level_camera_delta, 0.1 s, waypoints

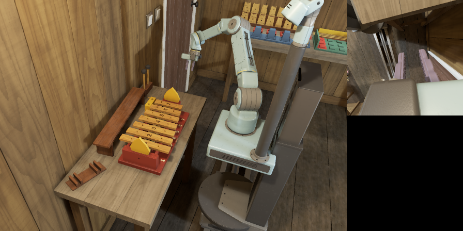R 159 860 1579, -14 91 -38, -95 -1 31, 27. Base. Camera 979, 3 62 78, 100 -5 0

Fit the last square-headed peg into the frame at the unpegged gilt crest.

R493497494500501500493 B500499500
